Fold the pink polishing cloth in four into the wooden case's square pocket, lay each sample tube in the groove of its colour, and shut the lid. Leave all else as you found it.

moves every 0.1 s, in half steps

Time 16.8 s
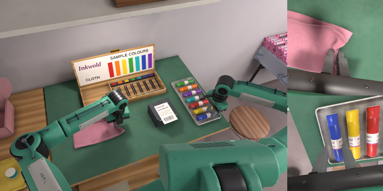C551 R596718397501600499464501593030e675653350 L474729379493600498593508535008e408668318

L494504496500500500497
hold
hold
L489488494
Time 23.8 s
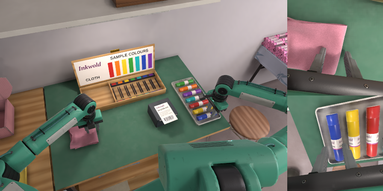C551 R596718397501600499464501593030e675653349 L445726370500600499594500535039e390669295

L498528496
hold
hold
hold
L499500498500500500460
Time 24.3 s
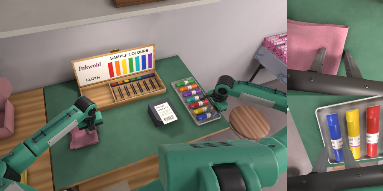C551 R596718397501600499464501593030e675653349 L445729370500600500594500535039e390671294

hold
L499498498
hold
hold
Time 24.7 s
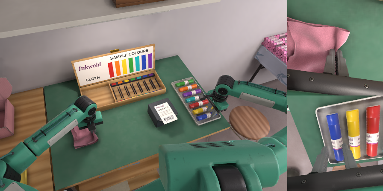C551 R596718397501600499464501593030e675653349 L445728370500600500594500535003e390671295

hold
L498502496
L496486495e499486503
L493462494
L486432493
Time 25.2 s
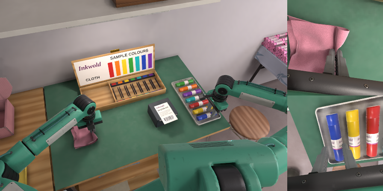C551 R596718397501600499464501593030e675653349 L445725370500600500594500535003e390668294

L479410491
L473400487
L469398489
L467398503e495450498
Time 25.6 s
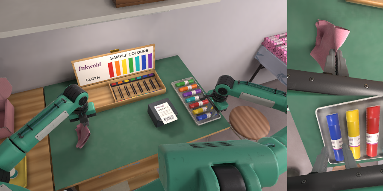C551 R596718397501600499464501593030e675653349 L440705368500600500594500535003e387660291

L467404525e504448516
L473426555500498500500
L477448581
L482472598
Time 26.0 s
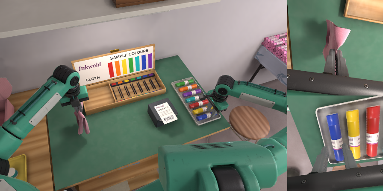C551 R596718397501600499464501593030e675654349 L434690379501600499594500535003e390652298

L487488603501498502500
L489496604
L490498602e564486575
Re499496503 L490500591503498501500e565486568
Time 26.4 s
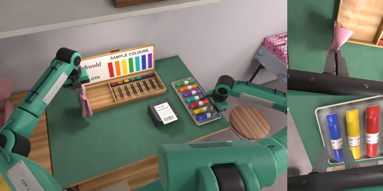C551 R596718397501600499464501593030e675653349 L431688401501600498593500536003e402649314

L491504577e562490561
L492508564
L493502551
L494502528
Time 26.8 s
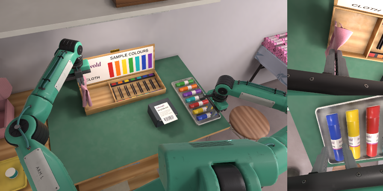C551 R596718397501600499464501593030e675653349 L430689415501600499593500537003e414647324

L498502510
hold
L498500496
hold
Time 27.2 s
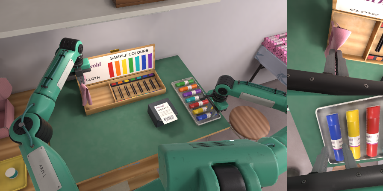C551 R596718397501600499464501593030e675653349 L430689417500600500593500537003e415647325

hold
hold
hold
hold
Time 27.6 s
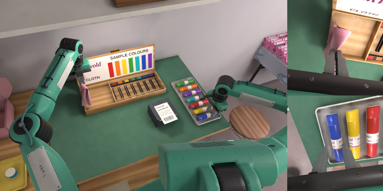C551 R596718397501600499464501593030e675653349 L430689417500600500593500537003e415647325

hold
hold
hold
hold
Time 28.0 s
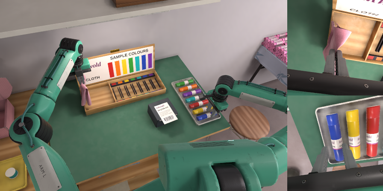C551 R596718397501600499464501593030e675653349 L430689417500600500593500537003e415647325

hold
hold
hold
hold
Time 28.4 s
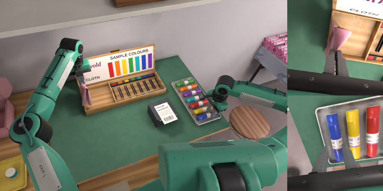C551 R596718397501600499464501593030e675653349 L430689417500600500593500537003e415647325

hold
hold
hold
hold
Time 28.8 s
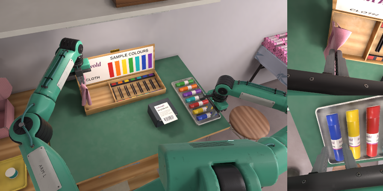C551 R596718397501600499464501593030e675653349 L430689417500600500593500537003e415647325

hold
R488514498501500502503 L515502505
R480532500 L530506509
R485540500 L531518511
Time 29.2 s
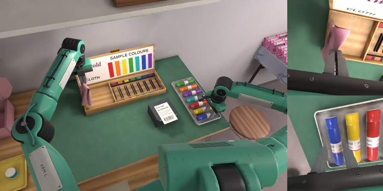C551 R594721397500600500464500593033e674654351 L433690418500600500593500537003e417648327

R492536497 L519528505
R498518496 L504534498
R498504496 L492532492
L480532489
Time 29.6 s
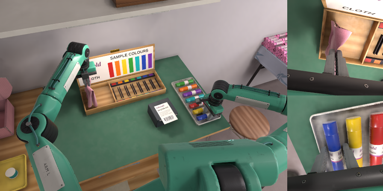C551 R593726397500600500464500593033e674654352 L435697419500600500593500537003e418651327

L478536488
L498542496498500505500e509516507
L525550509496500510500e533510523
Re499504503 L546552516495500515500e551514535
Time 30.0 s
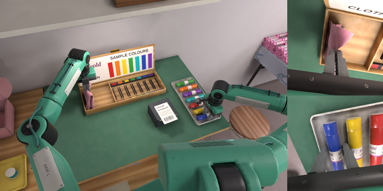C551 R593726397500600500464500593033e674654352 L434706418497600498593503537003e418654328

L548552517495500515500
L546546516495500513500
L540550514495500513500
L540546514496500512500
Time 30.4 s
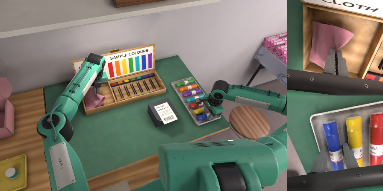C551 R593726397500600500464500593033e674654352 L444717422487599494592514537003e430659334

L540542512498500512500
L535534511501500508500
L530528509502500506500
L515514505
